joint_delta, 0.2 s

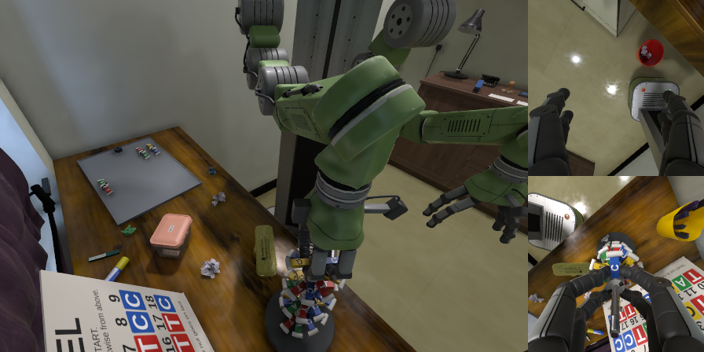R joints -26 46 33 34 120 148 127, 609 62 236, 0 0 -100, 95 33 0, 5, tips 18 -12 145, 18 10 146, -18 10 145, -18 -11 145. L joints 35 -36 84 70 106 164 161, 358 390 156, 0 0 -100, 0 -100 0, 126, tips 18 74 147, 18 -74 147, -18 -74 147, -18 74 147. Torso joints 692. Base. Camera 840 27 579, -76 -19 -63, -27 96 3

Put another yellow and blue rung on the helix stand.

R500497503495506492466495t500523488i500468481m500468481r500534480 L499501500499500500500500 B500500500
